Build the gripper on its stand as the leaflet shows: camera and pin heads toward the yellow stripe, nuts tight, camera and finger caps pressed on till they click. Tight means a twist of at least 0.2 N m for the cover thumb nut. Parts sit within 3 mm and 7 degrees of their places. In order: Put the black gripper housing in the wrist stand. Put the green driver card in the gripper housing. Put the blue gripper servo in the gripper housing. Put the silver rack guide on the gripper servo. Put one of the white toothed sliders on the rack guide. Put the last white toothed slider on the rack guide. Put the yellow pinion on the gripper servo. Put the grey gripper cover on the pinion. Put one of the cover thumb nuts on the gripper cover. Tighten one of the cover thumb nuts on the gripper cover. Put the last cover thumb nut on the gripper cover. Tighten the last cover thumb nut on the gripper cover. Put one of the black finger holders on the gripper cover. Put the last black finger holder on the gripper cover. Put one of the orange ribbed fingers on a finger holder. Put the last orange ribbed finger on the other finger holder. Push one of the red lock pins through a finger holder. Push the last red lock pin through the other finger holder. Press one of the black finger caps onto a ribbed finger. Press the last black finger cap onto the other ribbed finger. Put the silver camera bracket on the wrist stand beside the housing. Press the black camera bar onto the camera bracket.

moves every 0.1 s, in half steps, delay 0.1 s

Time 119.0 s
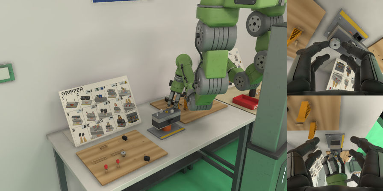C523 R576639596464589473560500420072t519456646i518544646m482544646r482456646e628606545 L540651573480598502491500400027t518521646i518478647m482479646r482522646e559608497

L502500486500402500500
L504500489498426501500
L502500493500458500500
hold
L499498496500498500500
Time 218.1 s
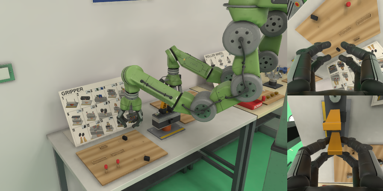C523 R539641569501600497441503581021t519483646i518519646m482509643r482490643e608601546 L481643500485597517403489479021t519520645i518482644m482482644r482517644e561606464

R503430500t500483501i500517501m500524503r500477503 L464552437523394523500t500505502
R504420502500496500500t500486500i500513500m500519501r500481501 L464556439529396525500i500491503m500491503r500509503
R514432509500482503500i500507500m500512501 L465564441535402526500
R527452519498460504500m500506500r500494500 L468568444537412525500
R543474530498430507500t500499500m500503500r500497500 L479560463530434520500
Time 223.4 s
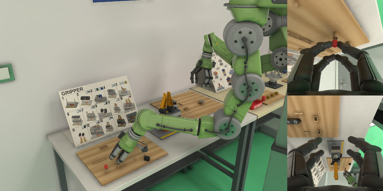C523 R582630601479597485559500419060t519462646i518538647m482538646r482462646e635589547 L467671480443582509485500401007t518510646i518487645m482497646r482506646e578617458

hold
L503480500
L504462502
L512456509496508501500
L526464518490520503500
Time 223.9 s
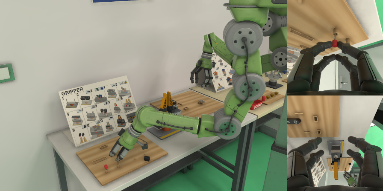C523 R582630601479597485559500419060t519462646i518538647m482538646r482462646e635589547 L467666480443582509483499401007t518510646i518487645m482497646r482506646e578617458

L549474535478544507500
L569480551468566511500
L582484561461582515500
L584486564458590517500
L583490563456592521500
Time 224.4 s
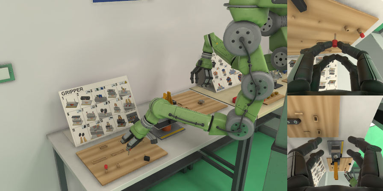C523 R582630601479597485559500419060t519462646i518538647m482538646r482462646e635589547 L484660493443580519435470431007t518510646i518487645m482497646r482506646e592615453

L580492559457592526500
L578494559458590527500
L576494557457590530500
L575494556457590533500
L575492556458590537500
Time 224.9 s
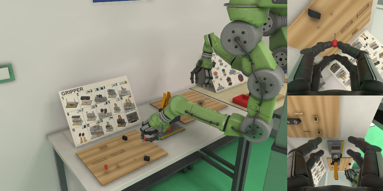C523 R582630601479597485559500419060t519462646i518538647m482538646r482462646e635589547 L504658509444576533423438512007t518510646i518487645m482497646r482506646e601612442

L575492556457588540500
L575494556459586542500
L574494557460586546500
L574494557461584547500
L576494557460582550500
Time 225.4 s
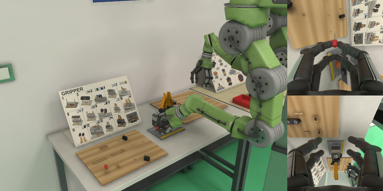C523 R582630601479597485559500419060t519462646i518538647m482538646r482462646e635589547 L523656524446570547485437576007t518510646i518487645m482497646r482506646e599609429

L577494562460582553500
L578494566461580555500
L577494572462576556500
L569494578465570557500
L555492579472562552500
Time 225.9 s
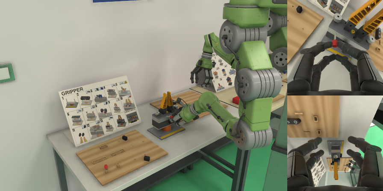C523 R582630600479597485559500419060t519462646i518538647m482538646r482462646e635589547 L543654542450563560563479575007t518510646i518487645m482497646r482506646e585610428

L530496565479546536500
L506498548487528522500
L495498524496512511500
L498498507498504504500
hold
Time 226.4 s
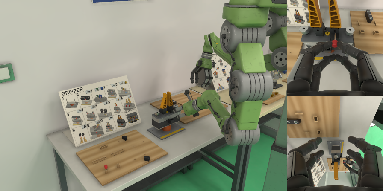C523 R582630601479597485559500419060t519462646i518538647m482538646r482462646e635589547 L546654553452560564580501559007t518510646i518487645m482497646r482506646e583612435

hold
L499498498503500500500
L497500502504498502500
L496502505506496505500
L496502508506496505500
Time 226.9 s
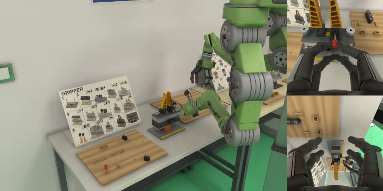C523 R582630601479597485559500419060t519462646i518538647m482538646r482462646e635589547 L545654553450558565580501560007t518510646i518487645m482497646r482506646e583612436

L494498509
L493498508
L493500508
L493500508
L494498509
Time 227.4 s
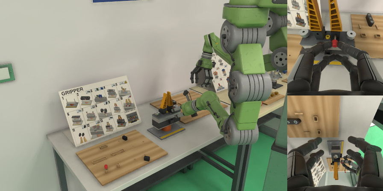C523 R582630601479597485559500419060t519462646i518538647m482538646r482462646e635589547 L543654556449556565579501561007t518510646i518487645m482497646r482506646e583613438

L494498509
L493498508
L493498508
L493498508
L494500509
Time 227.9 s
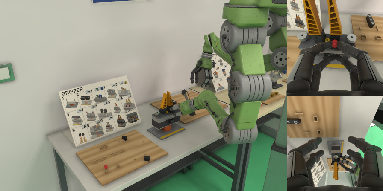C523 R582630601479597485559500419060t519462646i518538647m482538646r482462646e635589547 L541654558449556565579501561007t518510646i518487645m482497646r482506646e583614441

L495500506
hold
L500498500
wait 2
Lt500483492i500523489m500524486r500477487
L502498496t500495498i500507498m500508497r500493497
L502498496502500499500t500501500i500499500m500499500r500501500
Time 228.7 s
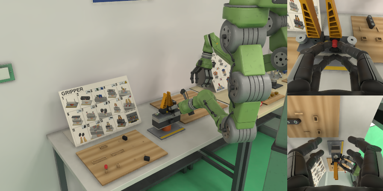C523 R582630601479597485559500419060t519462646i518538647m482538646r482462646e635589547 L541654559449556565579500561007t518510646i518487645m482496646r482506646e583614442

Lt500501500i500499500r500501500
Lt500501499i500499499m500498499r500501499
Lt500502499i500498499m500498499r500501499
Lt500506500i500494500m500492500r500508500
L502496496t500512501i500487501m500483501r500514501
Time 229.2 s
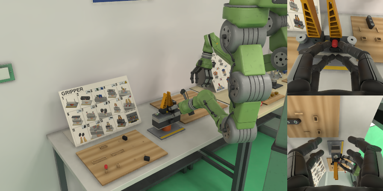C523 R582630601479597485559500419060t519462646i518538647m482538646r482462646e635589547 L541654559449556566579500561014t518514646i518484645m482493646r482509645e583614442

L511488484t500510501i500490501r500514501
L517478469502496496500t500505500i500495501m500489500
L507472450508484484500t500501500i500500501
L486476432517468469500i500502500
L457486417528448454500
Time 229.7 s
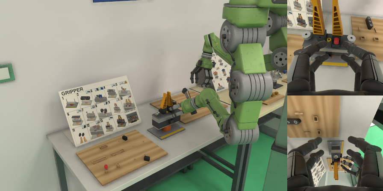C523 R582630601479597485559500419060t519462646i518538647m482538646r482462646e635589547 L542650552449557564574492567034t518524647i518474647m482476646r482524646e584611434

L432494411535434443500i500501500
L418500412538426441500
L414504417539420443500
L416508423540418444500
L417508427540416447500
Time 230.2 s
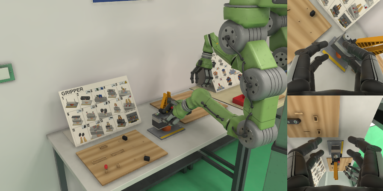C523 R582630601479597485559500419060t519462646i518538647m482538646r482462646e635589547 L524650530445566551509444582033t518524647i518475647m482476646r482524647e597609431

L418508429541416451500
L418508429542414456500
L419510431541412458500
L419510431543410460500
L419508431543408464500
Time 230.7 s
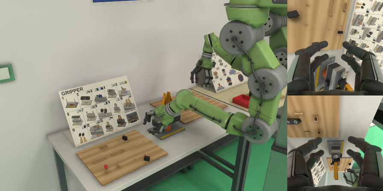C523 R582630601479597485559500419060t519462646i518538647m482538646r482462646e635589547 L503652512442574535434433533033t518524647i518476647m482476646r482524647e599612444

L419508431543406470500
L418508429542406473500
L417508427542406476500
L417508427543404480500
L415510424542404483500
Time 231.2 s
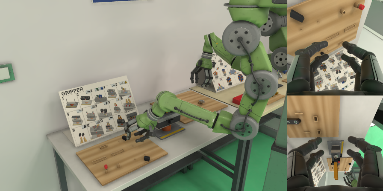C523 R582630601479597485559500419060t519462646i518538647m482538646r482462646e635589547 L482654494441579517427457448033t518524647i518476647m482476646r482524647e588615455

L411514422543402487500
L409516421541404491500
L417526427538412497500
L430532438532426499500
L453538458523446500500
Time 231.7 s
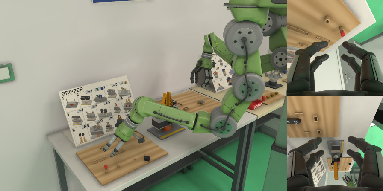C523 R582630601479597485559500419060t519462646i518538647m482538646r482462646e635589547 L460660474442582499490492401033t518524647i518476647m482476646r482524646e569616459

L476536478513466500500
L494524492506484501500
hold
hold
hold
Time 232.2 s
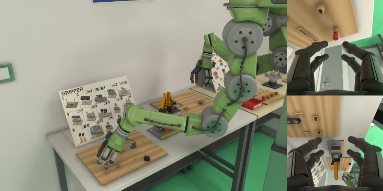C523 R582630601479597485559500419060t519462646i518538647m482538646r482462646e635589547 L455666470443582494511501401033t518524647i518476647m482476646r482524646e566616460

L500510500498500501500t500497500i500503500m500502500r500497500
L500522500t500495500i500505500m500505500r500495500
L500524500t500495500i500505500
L502518499t500495500i500505500m500505500r500495500
L502510499t500495500i500505500m500505500r500495500
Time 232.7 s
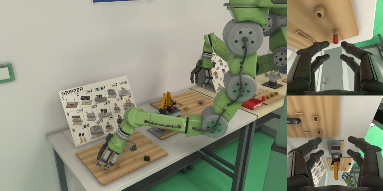C523 R582630601479597485559500419060t519462646i518538647m482538646r482462646e635589547 L454670470443582494511500401023t518519647i518480647m482480646r482520646e566616460

Lt500495500i500505500m500505500r500495500
Lt500495500i500505500m500505500r500495500
Lt500495500i500505500m500505500r500495500
Lt500495500i500505500m500505500r500495500
Lt500500499i500501500m500505500r500495500
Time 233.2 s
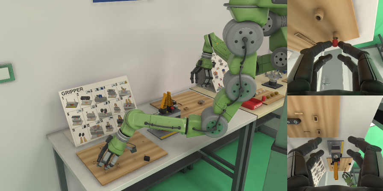C523 R582630601479597485559500419060t519462646i518538647m482538646r482462646e635589547 L454671470443582494511500401011t518512647i518486647m482487646r482513647e566616460

Lt500501499m500505500r500495500
Lm500505500r500495500
Lm500505500r500495500
Lt500495498i500509496m500506497r500494497
Lt500486494i500522490m500518490r500481490
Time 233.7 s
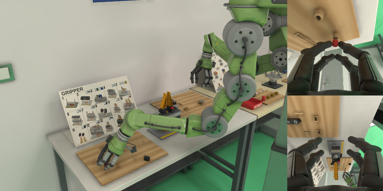C523 R582630601479597485559500419060t519462646i518538647m482538646r482462646e635589547 L454671470443582494511500401012t518514646i518486647m482493647r482507647e566616460

Lt500477488i500533481m500529480r500471480
Lt500476487i500534480m500531479r500469479
Lt500476487
hold
hold
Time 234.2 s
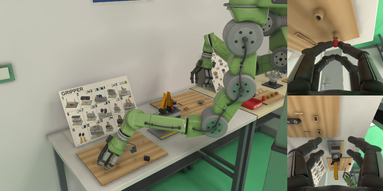C523 R582630601479597485559500419060t519462646i518538647m482538646r482462646e635589547 L454671470443582494511500401007t518511646i518489646m482495645r482505645e566616460

L502478499
L504460502497502500500
L514456509494508499500
L531468521489518498500
L557476542477540500500
